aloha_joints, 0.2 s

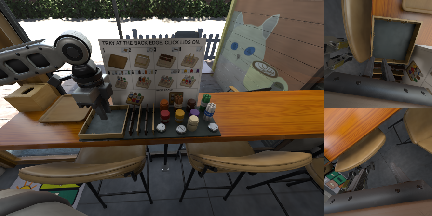R joints 128 70 -118 92 -77 98 21, 423 -415 183, 0 0 -100, 0 -100 0, 70. L joints 86 76 -75 127 95 -99 154, 334 294 118, 0 0 -100, 98 21 0, 22. Torso joints 479. Base. Head 17 43. Camera 120 25 407, 70 22 -68, 29 -96 0
[1.494, 1.318, -1.318, 2.220, 1.666, -1.724, 2.687, 0.20, 2.231, 1.220, -2.051, 1.614, -1.349, 1.711, 0.358, 0.64, 0.479, 0.000, 0.000, 0.000, 0.299, 0.750]

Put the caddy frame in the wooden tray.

[1.494, 1.314, -1.318, 2.218, 1.666, -1.726, 2.689, 0.20, 2.231, 1.222, -2.051, 1.615, -1.349, 1.710, 0.357, 0.64, 0.479, 0.000, 0.000, 0.053, 0.296, 0.750]
